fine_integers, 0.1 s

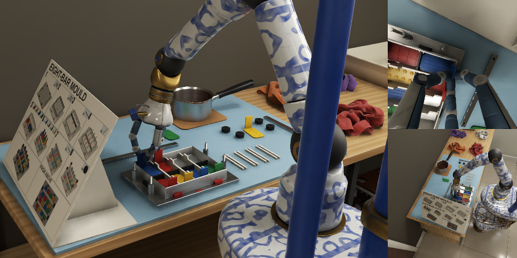R 476 162 63, 1 28 -96, 98 -18 -5, 3, tips 0 -11 145, 8 5 145, -8 1 143. Base. Camera -595 789 701, 74 -53 -41, -57 -82 4
47624,16223,6296,-22515,-18563,-2701,341,0,-1117,14492,843,549,14543,-780,109,14252,0,0,0

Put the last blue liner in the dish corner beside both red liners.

47631,16231,6572,-22501,-18576,-2708,825,0,-1417,14392,1143,649,14443,-1080,309,14252,-6,-13,0
